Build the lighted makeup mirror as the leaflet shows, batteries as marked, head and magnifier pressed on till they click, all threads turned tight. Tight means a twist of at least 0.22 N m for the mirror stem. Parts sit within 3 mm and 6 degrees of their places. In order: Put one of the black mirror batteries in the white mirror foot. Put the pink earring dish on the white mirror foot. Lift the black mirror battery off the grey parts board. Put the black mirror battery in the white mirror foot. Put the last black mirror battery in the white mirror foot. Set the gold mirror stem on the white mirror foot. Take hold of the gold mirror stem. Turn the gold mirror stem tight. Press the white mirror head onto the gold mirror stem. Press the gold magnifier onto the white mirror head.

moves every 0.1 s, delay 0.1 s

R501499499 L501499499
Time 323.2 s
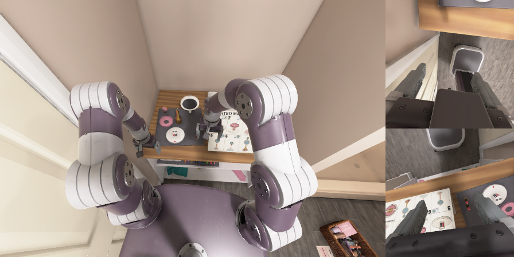C554 R520657347499600500401500511094e536549302 L441677338500600500599500488094e449557308

B503502494
B509507480
R500500500 B517514464
B524519450
B528521442
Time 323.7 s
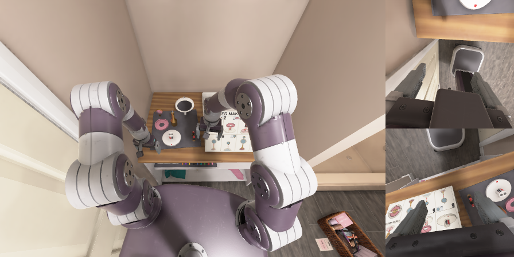C554 R520657348499600500401499511094e535549304 L441676339500600500599500488094e448557307

B528521441
B525519448
B519514461
B510508478
hold
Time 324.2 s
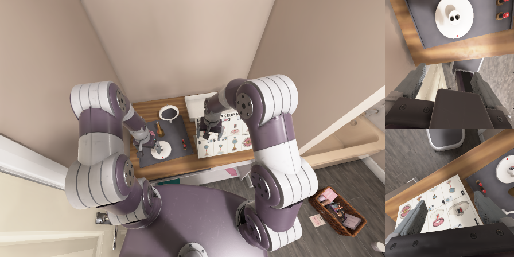C555 R521657346500600499401500511094e537549300 L442677337500600499599500488094e450556305

hold
hold
hold
hold
L500500501
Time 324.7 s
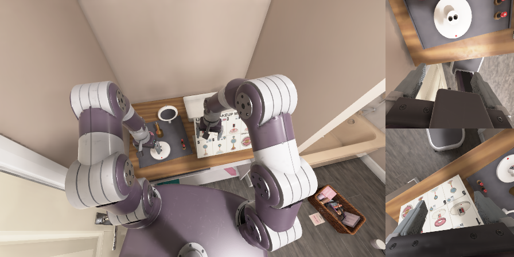C554 R520657348500600499401500511094e536549303 L442677338500600500599500488094e449557308

hold
hold
R495507499504497501494 L498498502500495500495
R488517503509493502481 L493500509500489500486
R481527506514489504500 L488507516500482500500
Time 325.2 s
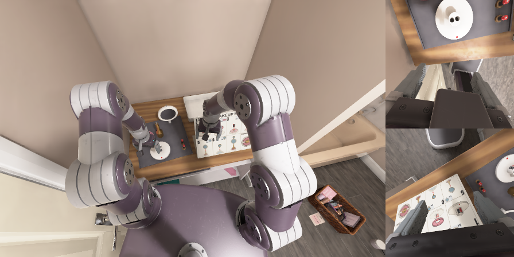C554 R518660348499600503400498508077e535550303 L440677339500600499600500494081e449557308

R474535508518485506485 L485514521500476500485
R470539509520484507500 L481521525501471500500
R470541509522484507486 L479527528501466500485
R470542509523484507500 L477530529501464501500
R470542509524485507494 L477532530501463501487
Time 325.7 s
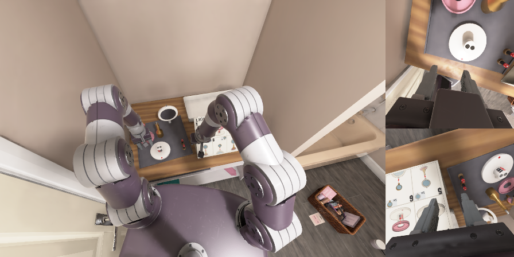C554 R506678353485594531402491482046e527561308 L432687351501600499592500539050e442568319

R471541511524486507500 L477533530501463501500
R473541512524487507500 L478534530501463501500
R477539512523488506500 L479534528501464500500
R482535511521491505500 L481532526502467500500
R488526509517494504500 L484528522502472501500
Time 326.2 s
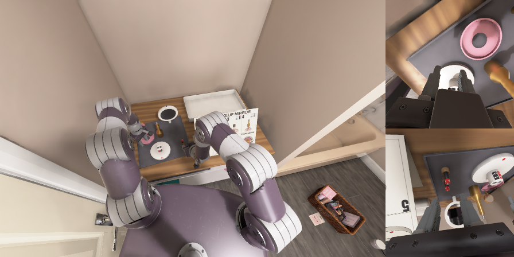C554 R490703360463568563412496453040e516592316 L418708368501600499539501592037e434590331

R493517506512496503500 L487524517501476501500
R498508502506498502500 L492518511501483501500
L496512506501489501500
R501499499 L499505502
hold
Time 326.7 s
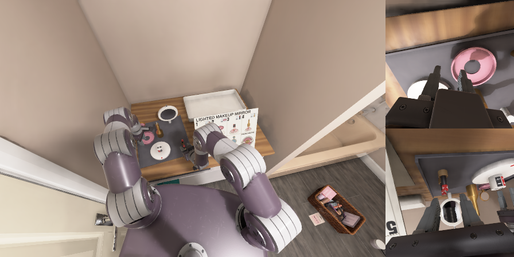C554 R487710363458558570414500448040e515608317 L412719375500600499506501600037e430606335

R500499499 L501499499501500500500
hold
hold
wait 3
L501497498
R502498499
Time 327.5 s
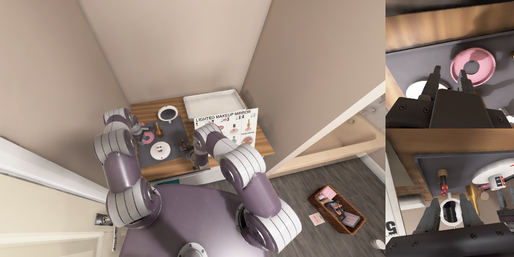C554 R487710363458558570414500448040e515608317 L412719375500600500505500600037e430607335

hold
hold
hold
R500508504
R499517510501501500500 L501501499
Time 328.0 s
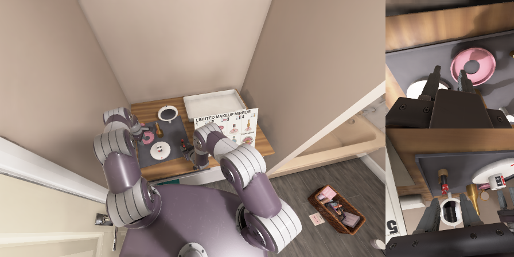C554 R487710363458557570414500448040e515608318 L412718375500600500505500600037e430606335

R498519513 L502511502
R497517513500501500500 L503521503
R497514510 L502523502
R497510507 L501518501
R499504503 L501509499
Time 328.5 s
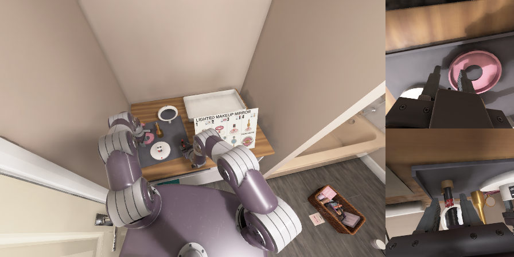C554 R485720370459557571414500449040e515618318 L413727376500600500506500600037e430614335

hold
hold
L501499499
hold
R500500499500500500460 L501499499500499500463
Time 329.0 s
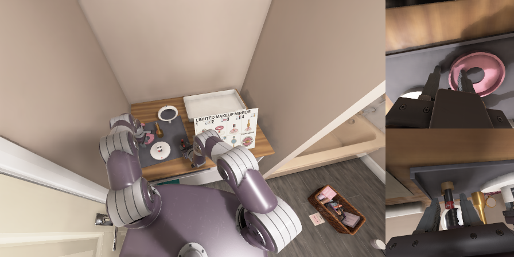C554 R485721371459557571414500449040e515620319 L413729376500600500505500600037e430617336

hold
R501499499
hold
hold
L500498499
hold
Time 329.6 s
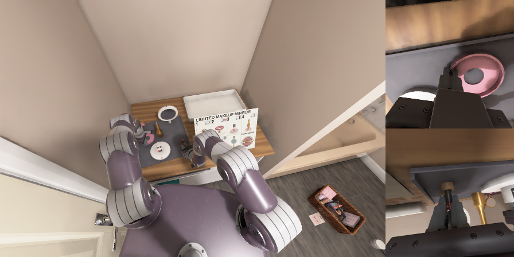C554 R485721371459557571414500449012e516620319 L413729376500600500505500600004e431617336

hold
hold
R501485499 L499488495500504501500
R500473499501499500500 L498477490500509501500
R498478498505495497500 L499471483500516500500
R495487496510491494500 L502469478500523500500
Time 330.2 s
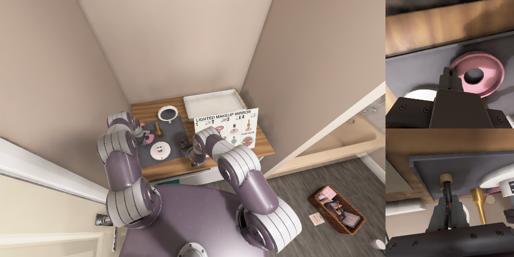C554 R485715370458557571414501449012e516614318 L412724374499600500511500599004e430611335

R492489495515486491500 L512469474499530500500
R490487495519483488500 L521472472499535500500
R488484496524480486500 L528481474499536500500
R486482496528478484500 L531491477499534500500
R484480496530479483500 L528499483499529500500
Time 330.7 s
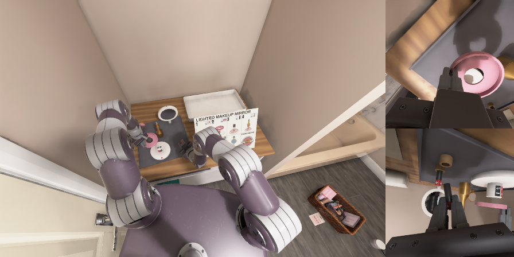C554 R480708369448544573435535433012e515615318 L420710362499600501564500577004e434591330

R484480496532480483500 L522503487499523500500
R485479497534482483500 L515504491500516500500
R485478498535483484500 L509502495500510499500
R485478498536485485500 L505501496500505499500
R486478498537488485500 L503500498500502500500
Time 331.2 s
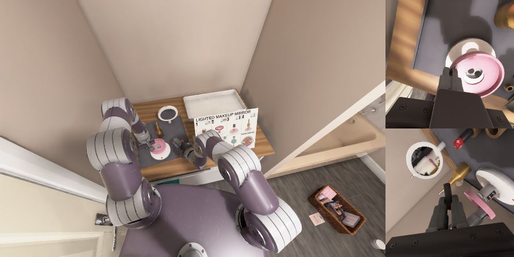C554 R470697368432519570478587456012e516619317 L430711357500600500588500547004e439589330

R486478498538490486500
R486477498539492487500 L501498499
R487477498540494488500
R487476499541496489500
R488476499541499490500
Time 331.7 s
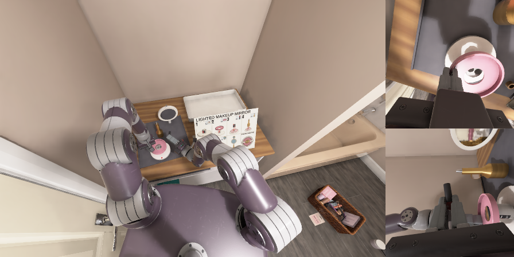C554 R462685367421490560507596526012e517625317 L431711356500600500589500545004e440589330

R488476499541502491500
R489475500541504493500
R490475500540506495500
R492476501537509496500
R495478502534510497500
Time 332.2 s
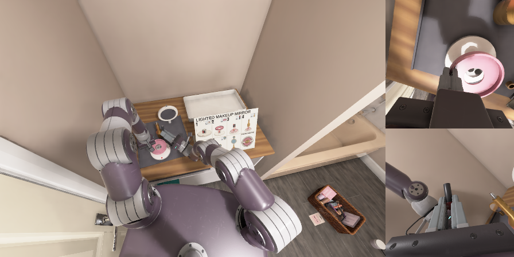C554 R455674368419464546521555581012e518634315 L431711356500600500589500546004e440589330

R499481502528509499500
R503485502521509500500
R505490502515507500500
R505494501510505500500
hold
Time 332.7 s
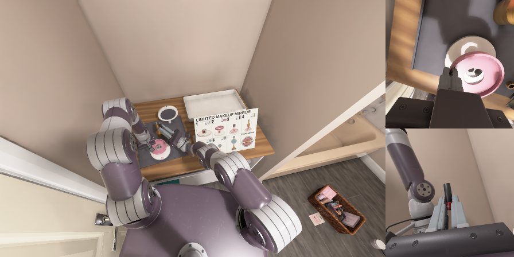C554 R454664370424445535539506592012e519641314 L431711356500600500589500546004e440589330

R502499499501501500500
hold
hold
L501499499
L501501500
L502502502
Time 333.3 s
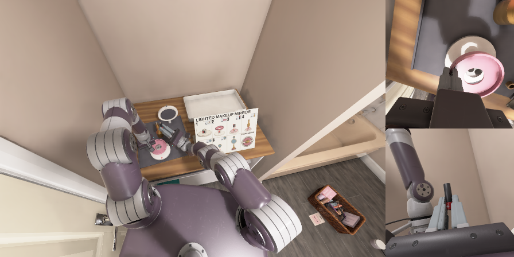C554 R454663370425443534542500591012e519642314 L431711356500600500589500546004e440589330

L502503503
L502503502
L501503501
L501504500
L501504499
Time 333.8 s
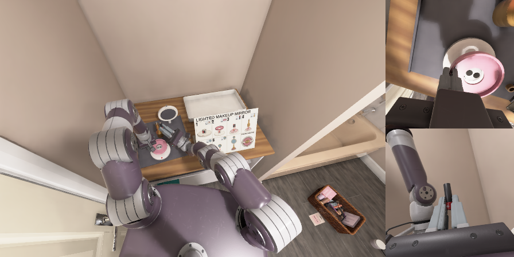C554 R454663370425443534542500591012e519642314 L431714358500600500589500546004e440592331

L501504499
L500504499
hold
hold
hold
L501507499
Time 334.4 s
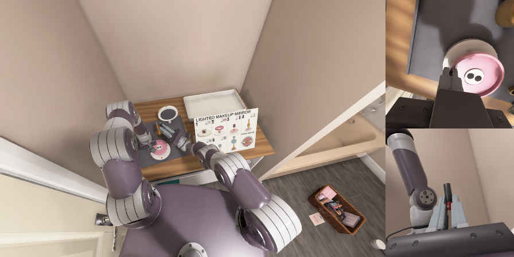C554 R454663370425443534542500591012e519642314 L431716358500600500589500546004e440594331

L501516499
L501518499
L501515499
L501508499
L501501499501500500522
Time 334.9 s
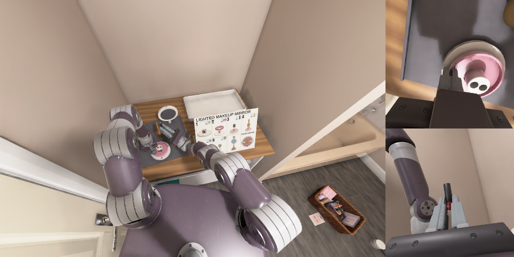C554 R454663370425443534542500591012e519642314 L431724358500600500589500546004e439601333

hold
hold
hold
hold
hold
L501483498
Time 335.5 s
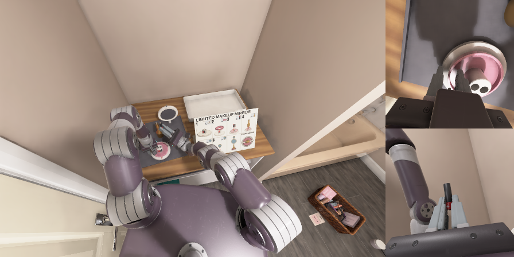C554 R454663370425443534542500591012e519642314 L431725358500600501589500546026e439602333

L500466498500500500503
L497455498499498500500
L495449499499497500503
L497447500500497500500
L500447501500498500503
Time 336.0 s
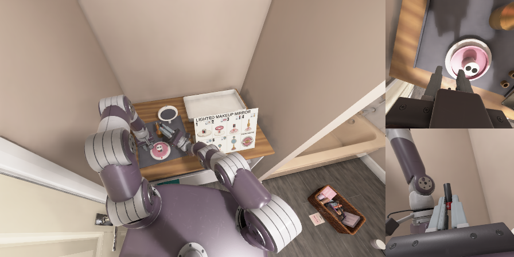C554 R454663370425443534542500591012e519642314 L429704358500600501588500548031e440585329

L503447501
L506447502499500500503
L509448503499501500500
L512448504499502499503
L514449505499503499500
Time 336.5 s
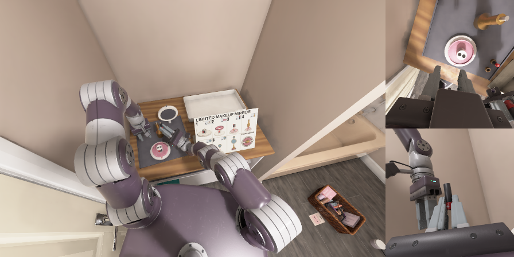C554 R454663370426443534542500591012e519642315 L432675360499600501587500548040e444564319

L517450506499503500500
L522452507499504500500
L527456508499506499500
L535467510499509499500
L541480512499510500500
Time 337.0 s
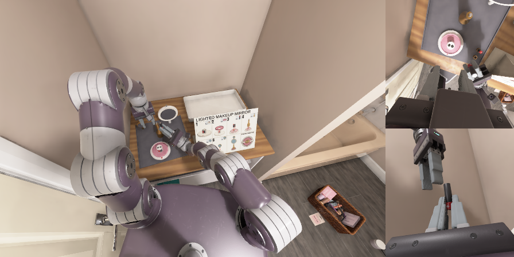C554 R454663370426443534542500591012e519642315 L441652364499600501591500542040e451551310

L536495510500509500500
L526507506500507499500
L514507503
hold
hold
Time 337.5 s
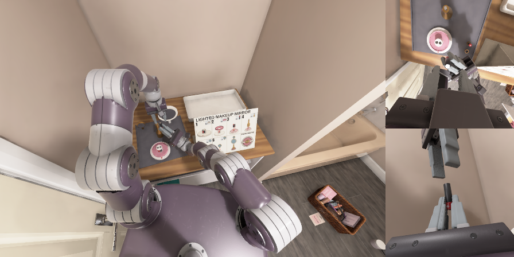C554 R454663370425443534542500591012e518642314 L456650369500600500596500530040e458552312

hold
L502499498
hold
hold
hold
L497506499
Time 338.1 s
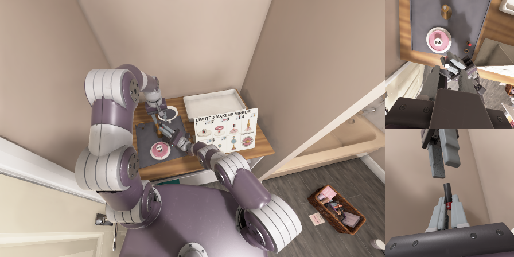C554 R454663370425443534542500591012e519642314 L456650369500600500596500530040e458551312

L495514500
L497516500
L499515499
L500508499
hold
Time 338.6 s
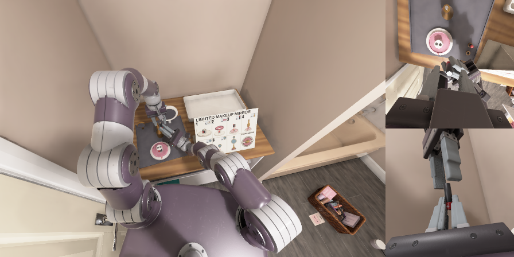C554 R454663370425443534542500591012e519642314 L455657370500600500596500530040e457555315

L501499498
L501499498500500500460
hold
hold
hold
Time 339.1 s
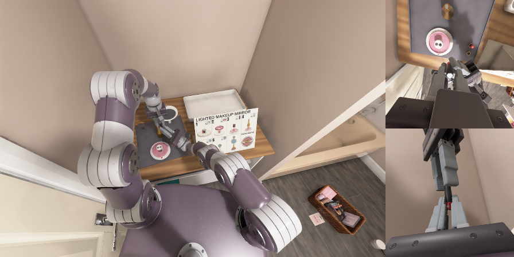C554 R454663370425443534542500591012e519642315 L454657370500600500596500530013e457555315

hold
hold
R501499498500500500523
hold
hold
hold
